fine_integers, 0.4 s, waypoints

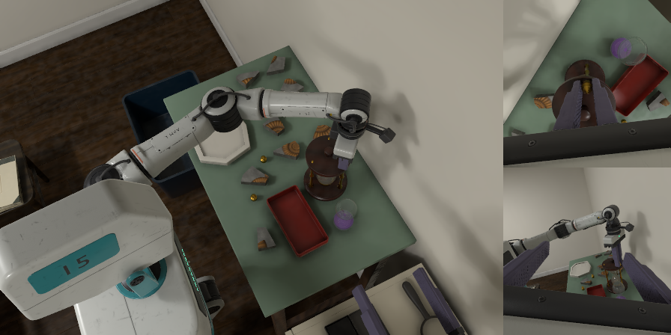R 480 -213 449, 4 100 -7, 92 -7 -38, 128. L 606 151 186, -1 0 -100, -68 -73 0, 19. Base. Camera 235 -337 1370, 11 43 -89, 91 -40 -8
48038,-21320,44871,-14543,-9262,-9198,12800,60613,15063,18605,29209,-11512,-102,1867,0,0,0

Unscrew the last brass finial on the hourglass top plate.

48042,-21317,44869,-14543,-9262,-9197,12800,60611,15065,18602,31217,3248,-35,0,21,-1,0
